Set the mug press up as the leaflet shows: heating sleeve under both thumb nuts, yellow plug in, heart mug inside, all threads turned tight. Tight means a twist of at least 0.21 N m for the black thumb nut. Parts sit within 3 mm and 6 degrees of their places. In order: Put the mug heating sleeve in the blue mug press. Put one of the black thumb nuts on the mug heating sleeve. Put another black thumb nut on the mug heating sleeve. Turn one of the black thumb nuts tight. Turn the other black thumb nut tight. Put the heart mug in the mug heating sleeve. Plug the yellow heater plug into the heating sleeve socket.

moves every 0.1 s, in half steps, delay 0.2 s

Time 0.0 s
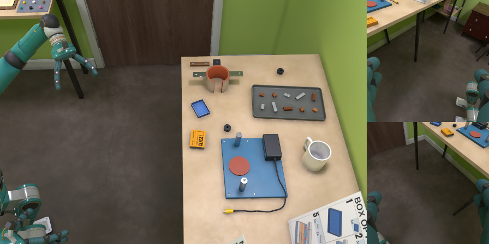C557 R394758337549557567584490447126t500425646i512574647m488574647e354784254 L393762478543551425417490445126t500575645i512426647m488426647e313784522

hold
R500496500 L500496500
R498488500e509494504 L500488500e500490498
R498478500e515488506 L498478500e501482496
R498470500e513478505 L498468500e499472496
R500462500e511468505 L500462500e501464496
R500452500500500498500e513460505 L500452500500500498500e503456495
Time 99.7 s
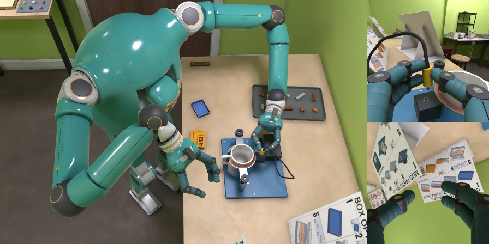C557 R512719351557571459559500581036t500473646i512526647m488526647e424715340 L565777410466500406406501534006t500511644i512489646m488488646e578727520

L501508502499500503500
L503518505499500506500
L503522505
L504516502499500503500
L502510499
L500510500
L500510500
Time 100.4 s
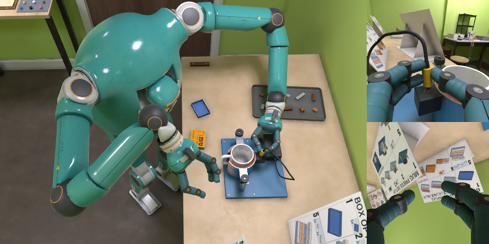C557 R512719351557571459559500581036t500473646i512526647m488526647e424715340 L566781410466498406406498534006t500511644i512489646m488488646e577730519

L498512501
hold
hold
L498502501
L498496501
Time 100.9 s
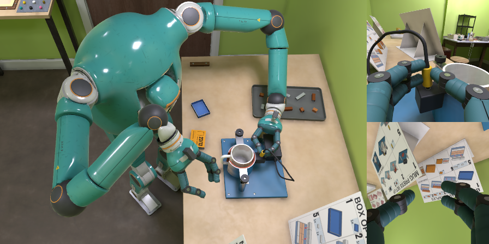C557 R512719351557571459559500581036t500473646i512526647m488526647e424715340 L566782410466498406406498534006t500511644i512489646m488487646e577731518

L498490501
L498486501
hold
Lt500478488i500518491m500519491
Lt500481491i500515493m500516493
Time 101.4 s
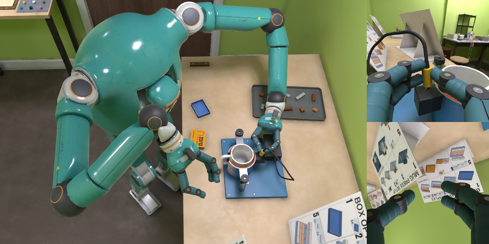C557 R511719351557571459559500581036t500473646i512526647m488526647e424715340 L566780410466499406406498534006t500511644i512489646m488487646e578730519

hold
hold
L502502499499500503500
L502506499
L500510500499500503500
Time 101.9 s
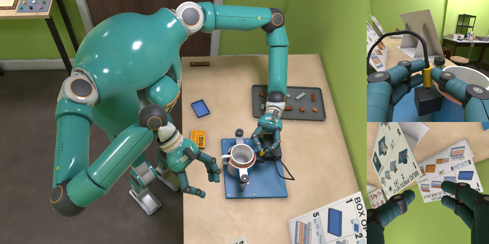C557 R511719351557571459559500581036t500473646i512526647m488526647e424715340 L566780410466498406406497534006t500512645i512489646m488487647e578730519

L500510500
L500510500
L501508502
Lt500478488i500518492m500519491
L498508501t500476486i500520490m500521490
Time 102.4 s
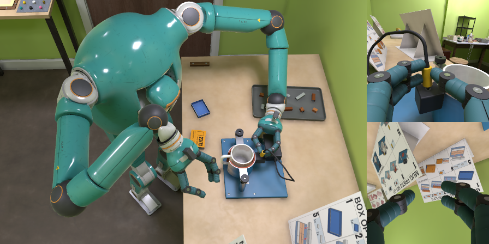C557 R511719351557571459559500581036t500473646i512526647m488526647e424715340 L566782410466497406406496534006t500511644i512489646m488487647e577732518

Lt500473484i500522489m500523489
hold
hold
L498510501
L498514501
L498518501
